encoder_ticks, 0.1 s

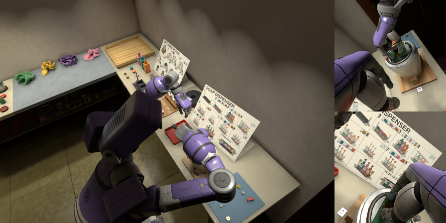R joints 122 28 -97 120 56 -82 90, 473 3 196, 0 0 -100, 99 12 0, 9, tips 16 29 125, 15 64 126, 7 43 74, -10 40 66. L joints 83 43 -29 100 93 -99 -33, 483 174 260, 0 -1 -100, -17 98 -1, 10, tips 15 -29 124, 16 -65 125, 7 -43 74, -10 -41 65. Torso joints 435. Base. Camera 109 -510 1151, 25 63 -74, 87 -48 -11
3438,2362,948,3413,2688,1112,3069,9,16,29,125,15,64,126,7,43,74,-10,40,66,2990,2538,1724,3188,3110,923,1673,10,15,-29,124,16,-65,125,7,-43,74,-10,-41,65,435,0,0,2048

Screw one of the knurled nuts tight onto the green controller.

3438,2446,937,3409,2741,1328,2745,6,16,32,124,16,63,125,6,43,74,-10,40,66,2990,2539,1724,3187,3110,923,1671,10,15,-30,124,15,-64,125,6,-43,74,-10,-41,66,435,0,0,2048
